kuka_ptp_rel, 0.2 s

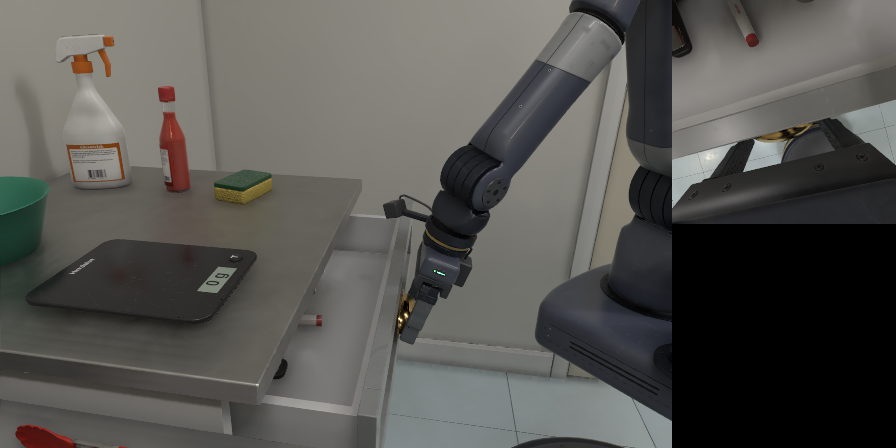R joints -70 30 111 -20 23 42, 225 374 30, 22 22 -95, 71 -71 0, 92. Torso joints 399. Camera -250 825 440, 77 -51 -38, -56 -83 0

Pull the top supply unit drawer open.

PTP_REL {A1 -2.10, A2 -2.81, A3 4.65, A4 0.12, A5 -0.72, A6 2.22}
GRIP(81.8)
